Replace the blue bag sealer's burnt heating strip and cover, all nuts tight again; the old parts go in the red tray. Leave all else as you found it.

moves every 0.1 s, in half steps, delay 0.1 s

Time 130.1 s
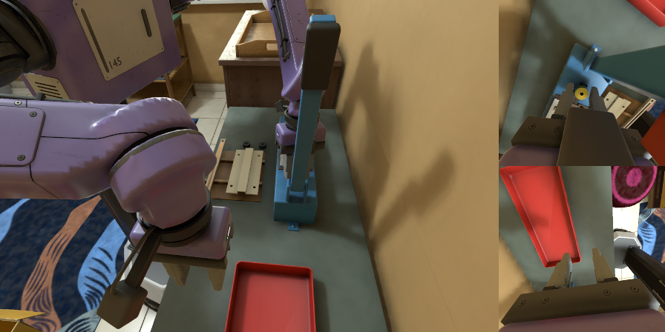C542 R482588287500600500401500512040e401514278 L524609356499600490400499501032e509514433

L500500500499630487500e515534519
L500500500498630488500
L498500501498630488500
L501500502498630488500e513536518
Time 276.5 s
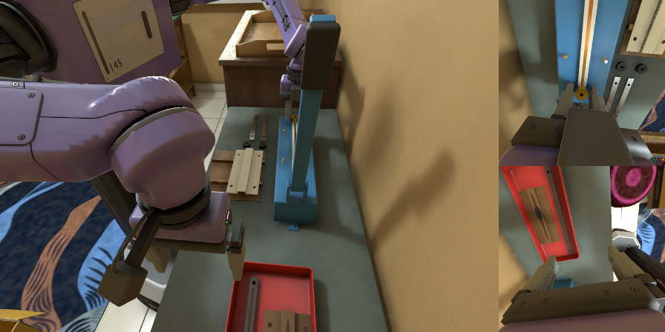C542 R482586290500600500401500511094e400514279 L532610419500600500400500500032e509526494

L500500500500368500500
L500500500500368500500e503490494
L501500502500368500500
L500500500500368500500
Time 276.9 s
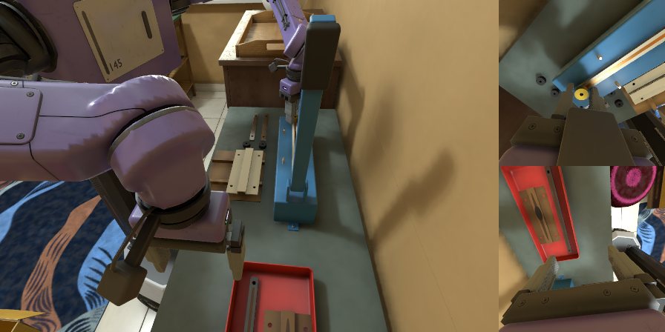C542 R482585290500600500401500511094e400512279 L532610419500600500431500428032e509524494

L500500500500368500500e502486492
L500500500500368500500
L500500500498368501500
L500500500500368500500e501482493
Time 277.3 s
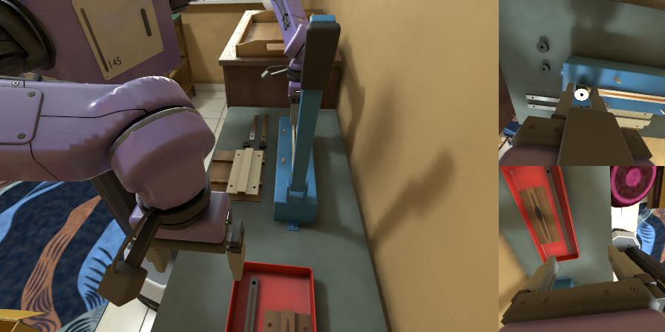C542 R482586290500600500401500511094e400513279 L531610419500600500504500400032e510521492

L500500500500368500500
L498500501500382500468e501488493
L500498500500456500500
L498500501500542500500
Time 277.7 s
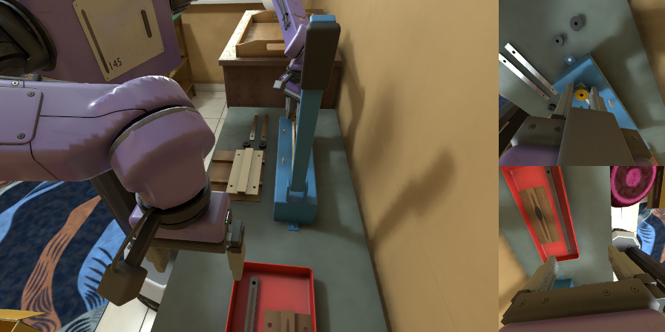C542 R482586290500600500401500511094e400513279 L532610419500600500571500430023e510518491

L500500500500604500500e499518510
L500500500500628500500
L498500501500632500500
L498500501500632500500e497518511
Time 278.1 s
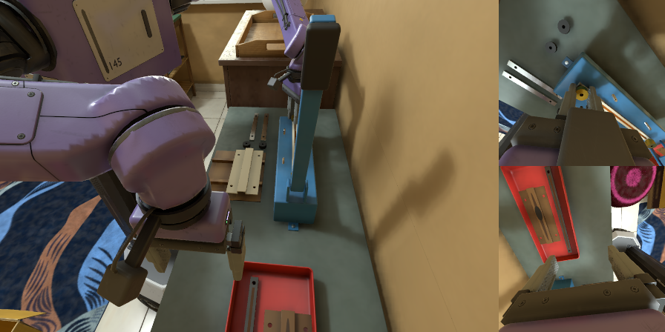C542 R482586290500600500401500511094e400513279 L532610419500600500521500402023e510521492

L498500501500632500500
L498500501500632500500e497520511
L498500501500632500500
L498500501500632500500e498518508
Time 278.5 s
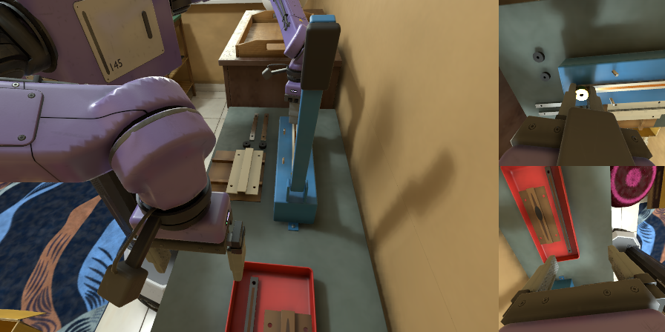C542 R482586290500600500401500511094e400513279 L532610419500600500445500417023e509524493

L498500501500634500500
L498500501500634500500e498518508
L498500501500632500500
L498500501500632500500e498518505
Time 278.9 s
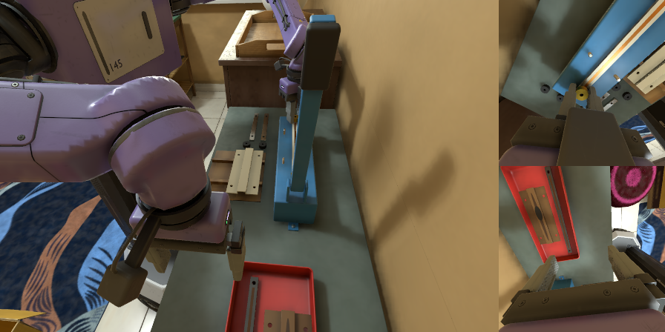C542 R482586290500600500401500511094e400513279 L532610419500600500401500483023e509527495

L499498503500632500500
L499498503500632500500
L499498503500632500500e498514505
L501498502500632500500
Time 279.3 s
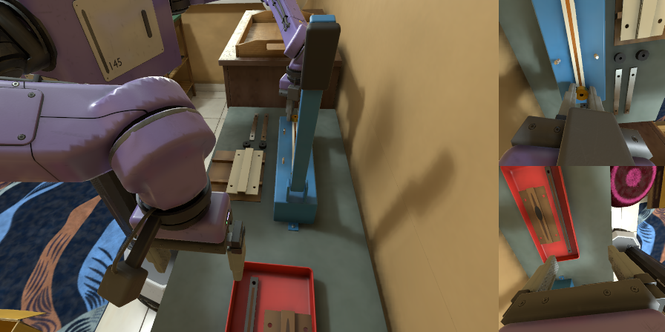C542 R482586290500600500401500511094e400513279 L531610419500600500419500559023e509529495

L501498502500632500500
L501498502500632500500e498514501
L500498500500632500500
L500498500500626500500
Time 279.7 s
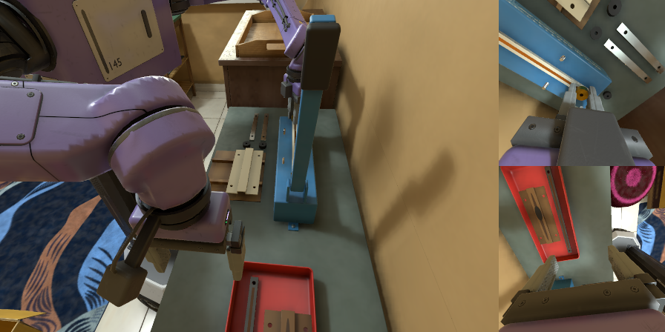C542 R482586290500600500401500511094e400513279 L531610419500600500486500599023e509531496

L500498500499590498500
L498498501499548498500
hold
L500500500500504500500
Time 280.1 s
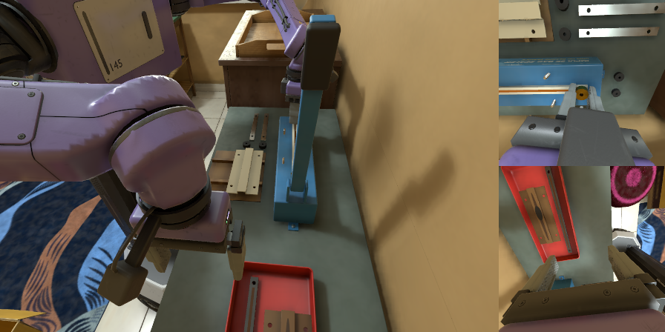C542 R482586290500600500401500511094e400513279 L531610419500600500535500594023e508532496

hold
hold
L500500500500546500500e498510501
L500500500500584500500
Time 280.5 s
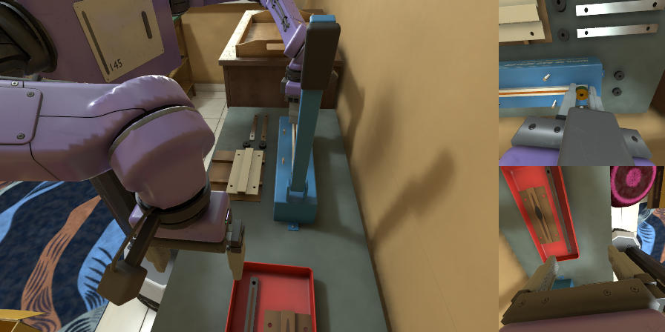C542 R482586290500600500401500511094e400513279 L532610419500600500541500591023e508532496

L500500500500580500500
hold
hold
hold
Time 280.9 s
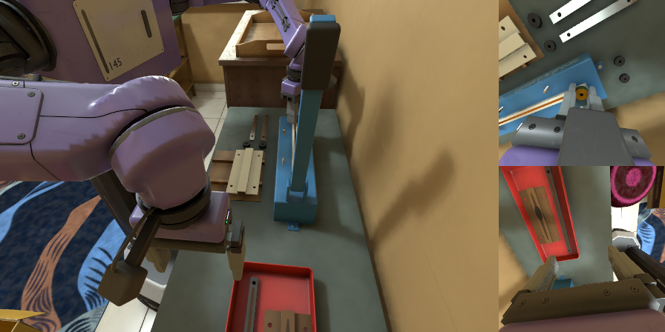C542 R482586290500600500401500511094e400513279 L532610419500600500569500572024e508533496

hold
L498500501500502500510
hold
L500494500
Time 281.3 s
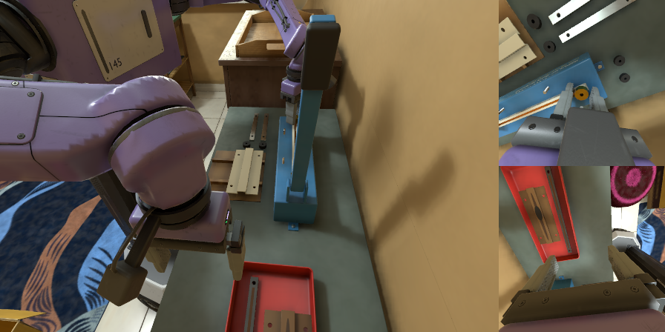C542 R482586290500600500401500511094e400513279 L531610419500600500570500572034e508533496

L500472500
L495450496500494500500
L476448477500464500500e506480490
L453464453500428500500e514482472
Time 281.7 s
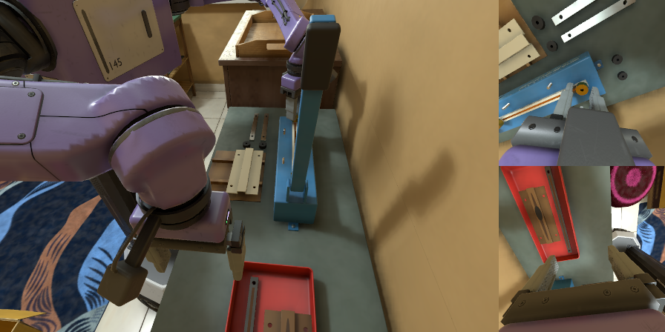C542 R482586290500600500401500511094e400513279 L530604418500600500565500576034e508530497

L434482436500400500500e523482451
L426494427501388502500e527478441
L426498425500384500500e527476430
L424504426500382500506e526476423
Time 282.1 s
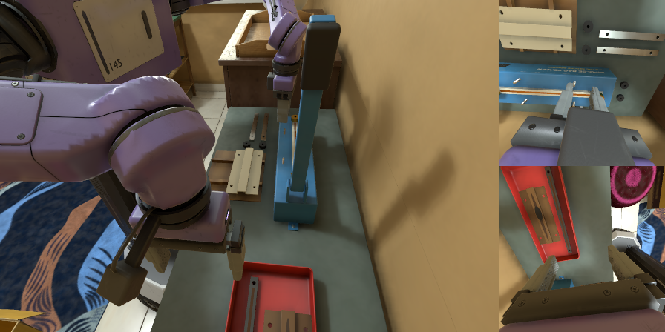C542 R482585290500600500401500511094e400513279 L518602406500600500507500600034e512527487

L426514429500380500500e522478421
L428524433500380500500e519484416
L433538434500382500500e515490413
L437546437498382501500e511498409
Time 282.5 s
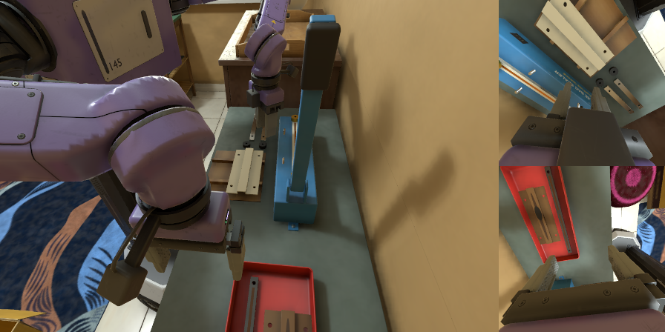C542 R482585290500600500401500511094e400513279 L505605394501600501439500579040e516524472

L440554442498386501500e506506414
L444554446498394501500e502508418
L455546457500414500500e499510429
L468534468500436500500e497508446
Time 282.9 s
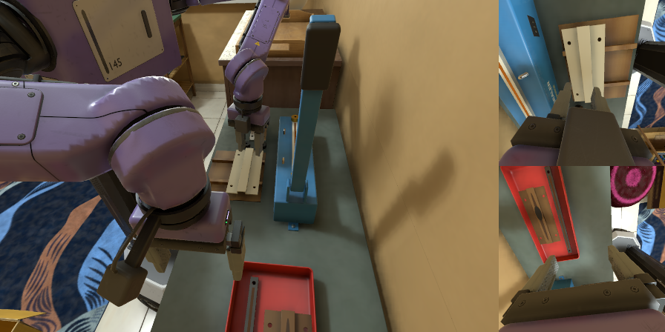C542 R482586290500600500401500511094e400513279 L495615384500600501404500527040e516525457

L481518483500462500500e499506473
L492508493
hold
hold
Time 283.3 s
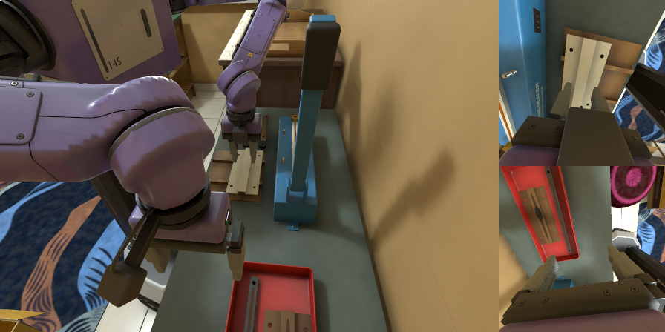C542 R482586290500600500401500511094e400513279 L493617382500600501401500511040e516525453

hold
L501520502
L504540503499502498500
L504552503
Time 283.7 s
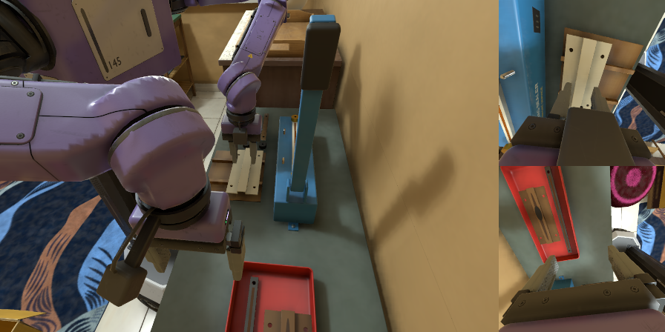C542 R482586290500600500401500511094e400513279 L493620382500600501401500511040e516527453

L503546501
L501530502
L500514500498500501500
hold
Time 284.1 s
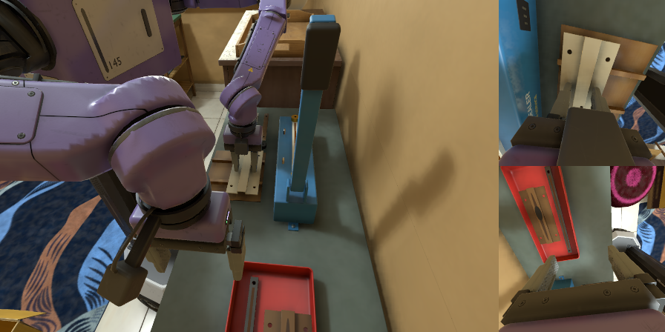C542 R482586290500600500401500511094e400513279 L493626382500600500401500512040e516530452

hold
hold
L500500500500500500475
hold
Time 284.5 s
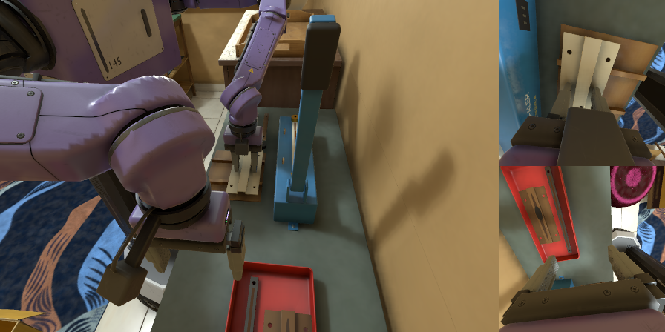C542 R482586290500600500401500511094e400513279 L493626382500600500401500512025e516530452

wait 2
L500498500
L500486500e502498503
L500474500e501488511
L500466500e501482511
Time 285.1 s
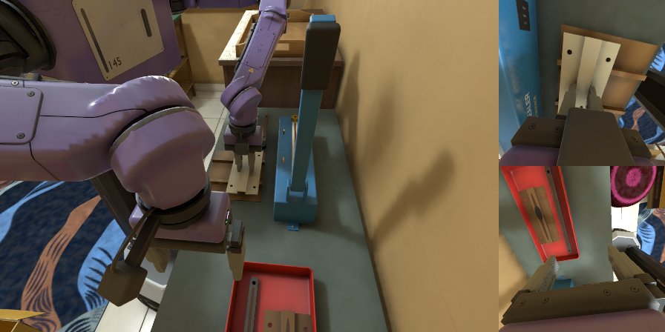C542 R482586290500600500401500511094e400513279 L493625382500600500401500512023e516530453

L500466500e500478504
L498476501e499490503
Le500496504
hold
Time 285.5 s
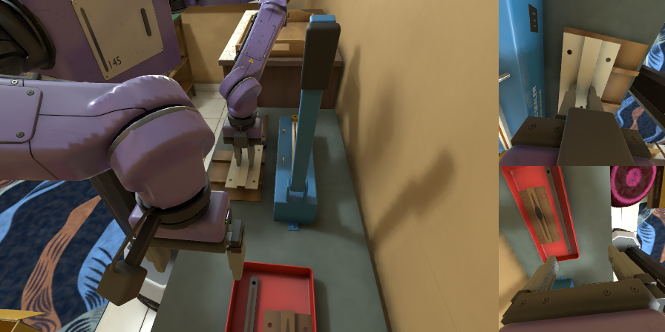C542 R482586290500600500401500511094e400513279 L493620382500600500401500511023e516528454

hold
L500500500
L503496501
L515478503
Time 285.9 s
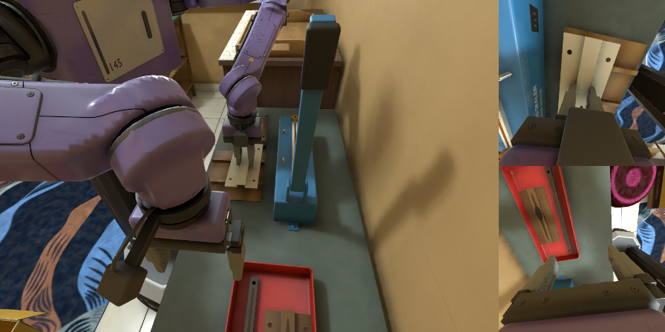C542 R482586290500600500401500511094e400513279 L493620382500600500401500512023e516528454

L532454505
L551430508
L567416513e498458540
L585422516e498470545
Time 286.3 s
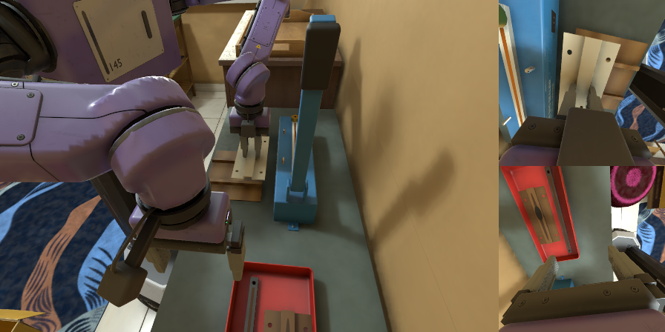C542 R482586290500600500401500511094e400513279 L501610383500600500401500512023e516521459

L598436518e498482540
L607462518e498494533
L607480518e499504523
L589498516e501512513
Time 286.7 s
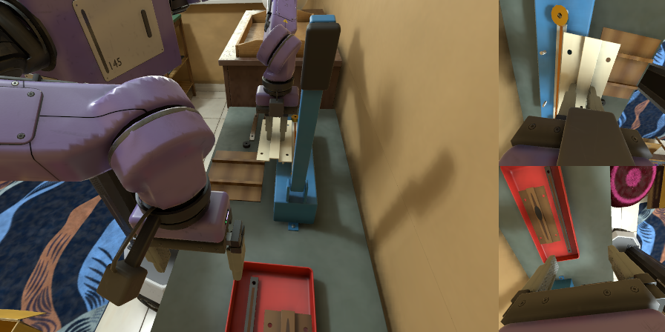C542 R482586290500600500401500511094e400513279 L519601386500600500401500512023e516520466

L564512512e502516503
L536524507e503518496
L517528502e503518496
L505520502
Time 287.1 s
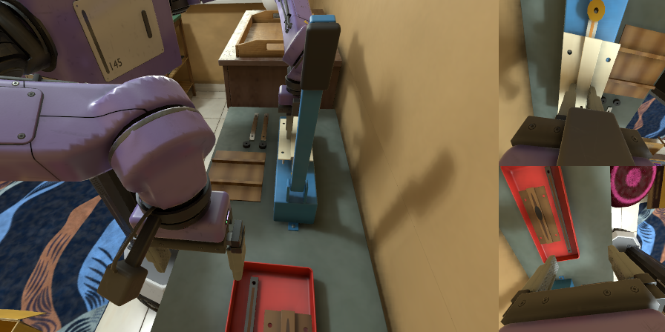C542 R482586290500600500401500511094e400513279 L528604387500600500401500512023e516522466

hold
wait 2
L500500500
L499502498
L499506498
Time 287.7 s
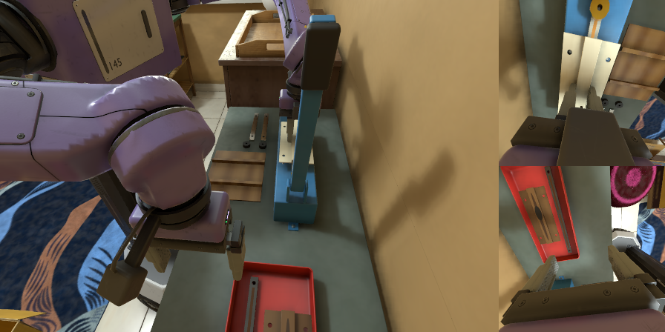C542 R482586290500600500401500511094e400513279 L528606388500600500401500512023e516523466

L498510501
L498512501
L500512500
L500512500
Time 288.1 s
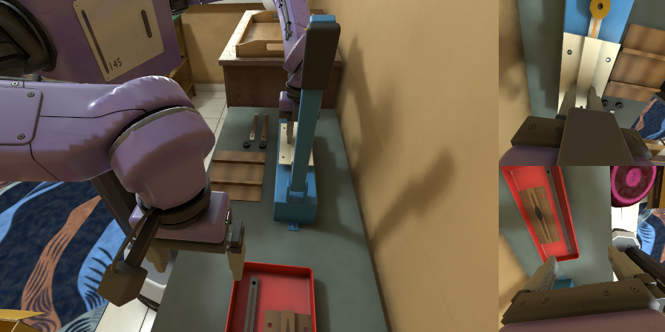C542 R482586290500600500401500511094e400513279 L528608387500600500401500511023e516524466

L500512500
L500512500
L500512500
L500510500
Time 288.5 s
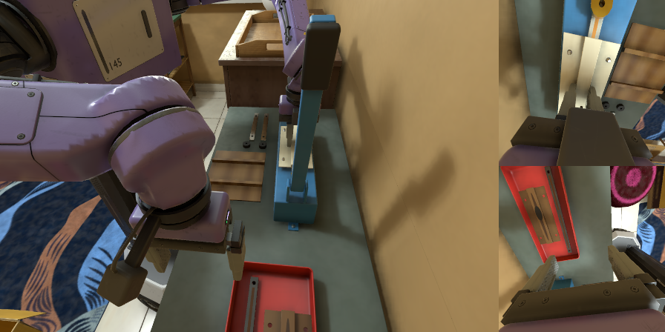C542 R482586290500600500401500511094e400513279 L528610387500600500401500512023e516525465

L498510501
L500508500
L500506500
hold
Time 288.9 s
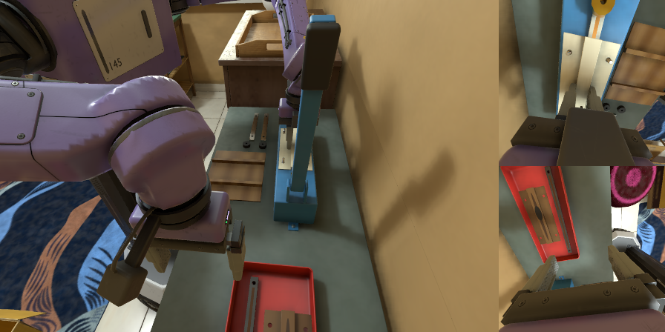C542 R482586290500600500401500511094e400513279 L528612387500600500401500511023e517526465

hold
L500500500
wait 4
L500500500500500500513
hold
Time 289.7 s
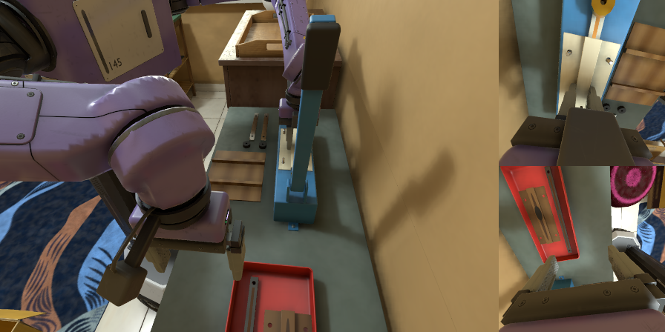C542 R482586290500600500401500511094e400513279 L528612387500600500401500512035e517526465

hold
hold
L500486500
L500460500
L490444519
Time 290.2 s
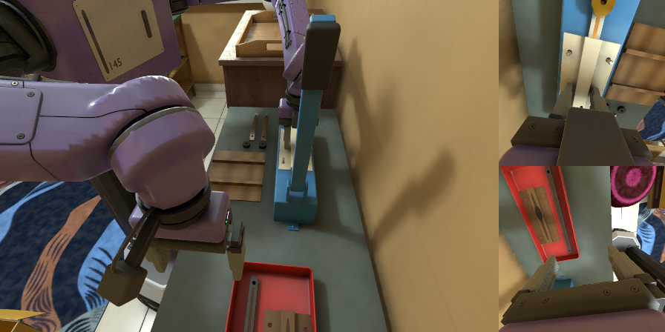C542 R482586290500600500401500511094e400513279 L528611387500600500401500512036e516524465

L475446549
L457462579e485476587
L447480601e477488602
L443494610e470498613
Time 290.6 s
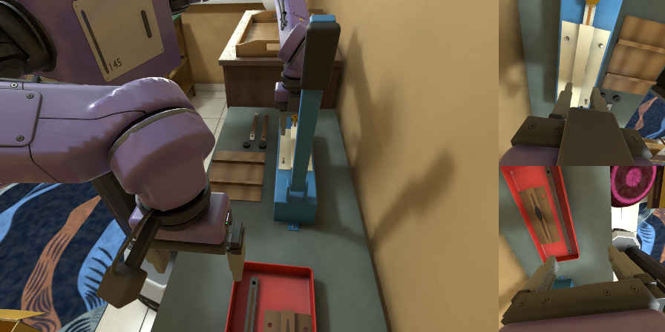C542 R482586290500600500401500511094e400513279 L523602396501600499401501512036e514519478

L440500614e461504614
L441510611503500501494e456512605
L442524609e449522605
L443542603
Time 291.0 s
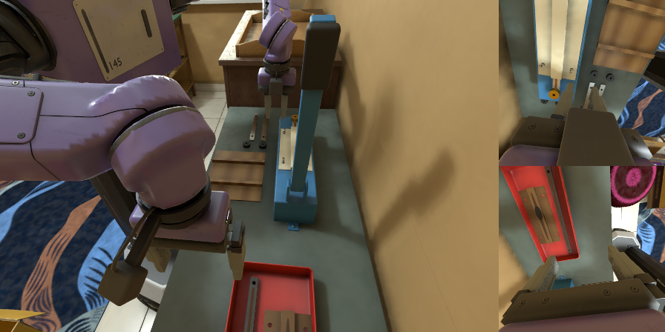C542 R482586290500600500401500511094e400513279 L514602416501600499401501512030e507521498

L447560597501500502500
L450572590
L454576586
L461566573
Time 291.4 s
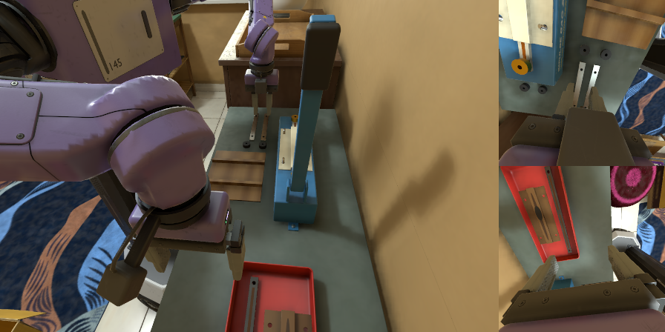C542 R482585290500600500401500511094e400513279 L505613433500600500401500512030e497528512

L470552556
L480532534
L491516517
L497506506
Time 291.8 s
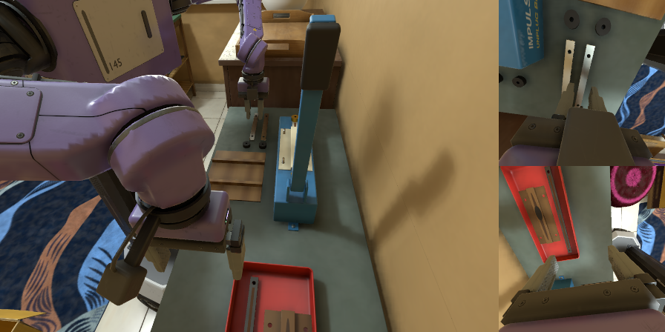C542 R482585290500600500401500511094e400513279 L500621442500600500401500512030e491532518

hold
hold
hold
L500512500
L500526500
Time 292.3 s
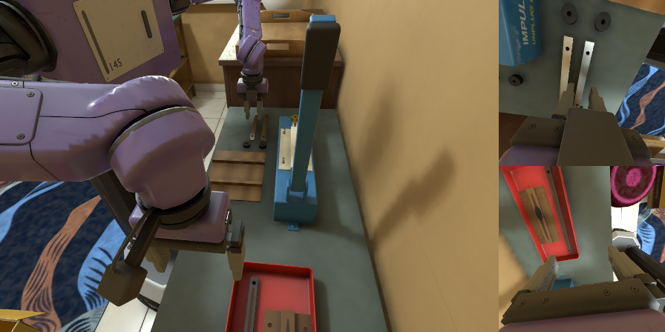C542 R482586290500600500401500511094e400513279 L500622443500600500401500512030e491532518

L500536500
L502538499
L500534500
L500530500
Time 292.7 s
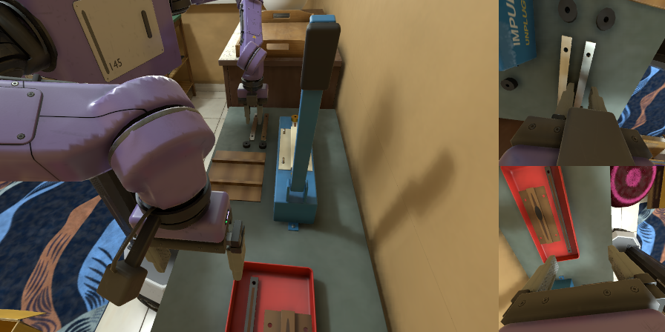C542 R482586290500600500401500511094e400513279 L500628442500600500401500512030e494532515

hold
L500508500
hold
hold
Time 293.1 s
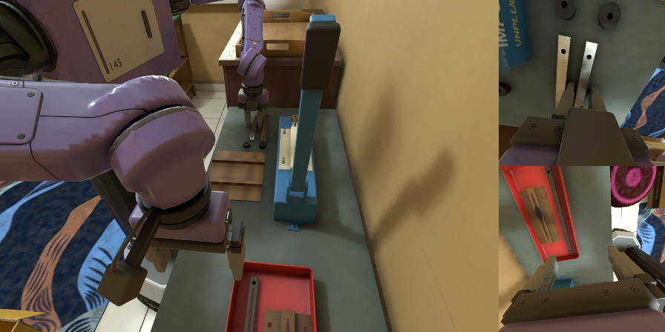C542 R482586290500600500401500511094e400513279 L500631442500600500401500512030e495533514

L500500500500500500479
hold
hold
hold
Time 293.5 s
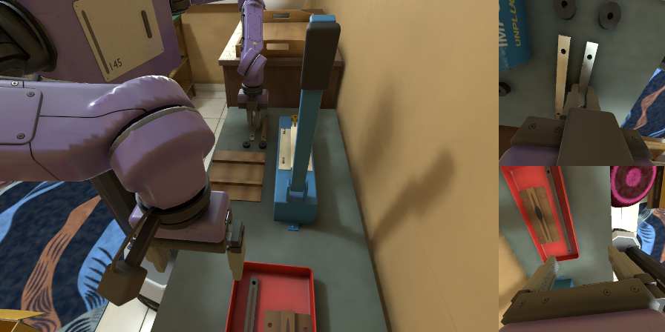C542 R482586290500600500401500511094e400513279 L500631442500600500401500512015e495533514

L500498500
L500486500500500500494
L500474500500500500504
L500466500
L499468498
L500478500
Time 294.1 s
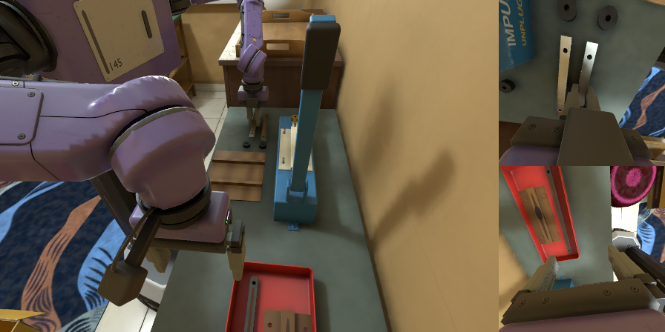C542 R482586290500600500401500511094e400513279 L500627442500600500401500512015e493532516

hold
hold
hold
L506474490
